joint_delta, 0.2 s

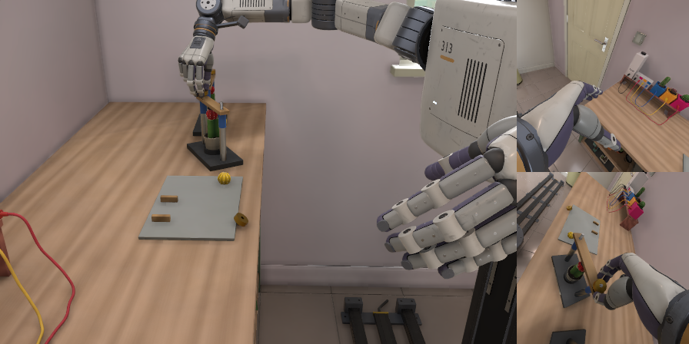R joints 114 81 -117 62 132 -80 -80, 481 -590 169, 0 0 -100, 56 83 0, 27, tips 15 26 125, 23 68 125, 6 67 125, -10 40 66, -21 39 59. L joints 12 50 40 138 65 -99 81, 431 367 325, 53 -58 -62, -73 -68 1, 96, tips 15 12 123, 21 -106 124, 4 -106 125, -13 -107 122, -28 -104 102. Torso joints 670. Base. Camera 650 684 513, -22 -88 -42, -97 25 0

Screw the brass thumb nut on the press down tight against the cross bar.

R516534507553459551595498t500502500i500501499m500501499r500500499l500500499 L500500501500500500500500 B500500500
